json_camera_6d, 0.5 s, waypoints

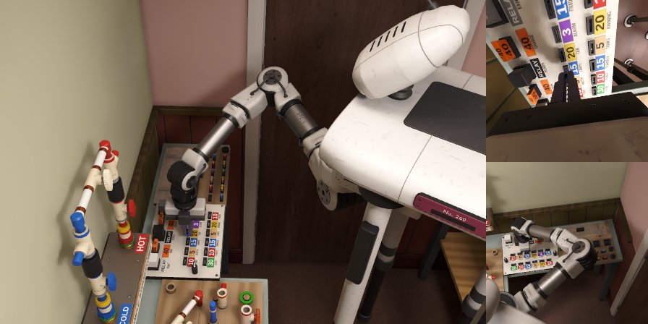R -164 206 1431, -1 75 66, 100 3 -1, 4. Base. Camera 1156, 1 -75 -66
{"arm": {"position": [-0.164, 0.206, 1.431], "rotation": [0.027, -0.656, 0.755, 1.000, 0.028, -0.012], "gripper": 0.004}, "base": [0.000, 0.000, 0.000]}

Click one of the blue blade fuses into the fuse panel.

{"arm": {"position": [-0.166, 0.217, 1.435], "rotation": [0.026, -0.652, 0.757, 1.000, 0.029, -0.010], "gripper": 0.000}, "base": [0.000, 0.000, 0.000]}
